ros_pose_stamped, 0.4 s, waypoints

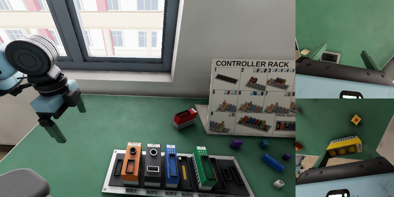R 487 -420 65, 0 1 -100, 65 -76 -1, 96. L 365 359 143, 1 -1 -100, 93 36 0, 110. Base. Camera 220 37 436, 73 34 -60, 42 -91 0
right_pose: {position: {x: 0.4874, y: -0.4204, z: 0.0647}, orientation: {x: -0.938, y: -0.347, z: 0.001, w: 0.004}}
right_gripper: {position: 0.0956}
left_pose: {position: {x: 0.3654, y: 0.3591, z: 0.1429}, orientation: {x: 0.567, y: 0.824, z: -0.001, w: 0.005}}
left_gripper: {position: 0.1095}
base: {forward: 0.0000, left: 0.0000, turn_left: 0.000}

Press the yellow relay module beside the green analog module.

right_pose: {position: {x: 0.4869, y: -0.4146, z: 0.0756}, orientation: {x: -0.938, y: -0.347, z: 0.000, w: 0.004}}
right_gripper: {position: 0.0855}
base: {forward: -0.0001, left: 0.0000, turn_left: 0.000}
